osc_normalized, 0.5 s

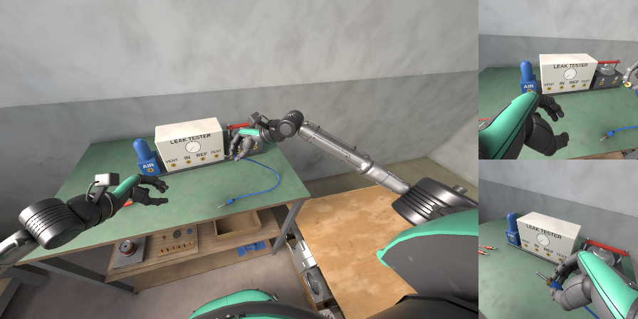R 505 -124 1006, -7 48 -87, 99 17 2, 10, tips 15 34 124, 24 59 125, 6 58 125, -10 42 56, -22 41 51. L 420 118 984, 10 -63 -77, -99 -15 0, 27, tips 15 -26 124, 23 -68 125, 6 -68 125, -10 -40 66, -21 -39 60. Base. Camera 104 -22 1383, 70 -20 -69, -26 -96 1

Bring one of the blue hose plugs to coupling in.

[0.283, -0.470, 0.366, 0.465, 0.037, -0.258, 1.00, 0.000, 0.000, 0.000, 0.000, 0.000, 0.000, 0.000, 0.000, 0.000, 0.000, 0.000, 0.000, 0.000, 0.000, 0.000, 0.008, -0.440, -0.230, 0.483, 0.079, -0.001, 0.43, 0.000, 0.000, 0.000, 0.000, 0.000, 0.000, 0.000, 0.000, 0.000, 0.000, 0.000, 0.000, 0.000, 0.000, 0.000, 0.000, 0.000, 0.000]
